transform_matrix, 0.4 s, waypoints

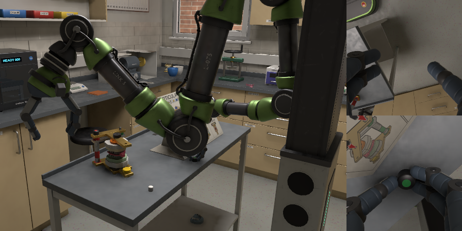R 374 -217 20, -2 -1 -100, -70 -71 2, 15, tips 0 -16 145, 12 16 147, -12 17 147. L 388 459 333, 0 0 -100, 40 91 0, 60, tips 0 39 145, 12 -38 146, -12 -38 147. Base. Camera -229 887 590, 52 -80 -29, -83 -55 2
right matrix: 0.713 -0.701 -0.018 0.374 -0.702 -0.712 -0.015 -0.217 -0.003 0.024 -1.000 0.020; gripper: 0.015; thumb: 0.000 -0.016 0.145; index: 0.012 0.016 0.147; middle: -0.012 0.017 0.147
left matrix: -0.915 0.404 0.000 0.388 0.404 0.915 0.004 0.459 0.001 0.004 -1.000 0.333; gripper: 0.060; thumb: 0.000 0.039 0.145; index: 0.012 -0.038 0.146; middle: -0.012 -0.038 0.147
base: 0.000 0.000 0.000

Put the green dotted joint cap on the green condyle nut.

right matrix: 0.631 -0.773 0.060 0.464 -0.770 -0.634 -0.073 -0.132 0.094 0.000 -0.996 0.117; gripper: 0.000; thumb: 0.000 -0.008 0.143; index: 0.012 0.009 0.145; middle: -0.012 0.010 0.145
left middle: -0.012 -0.037 0.147
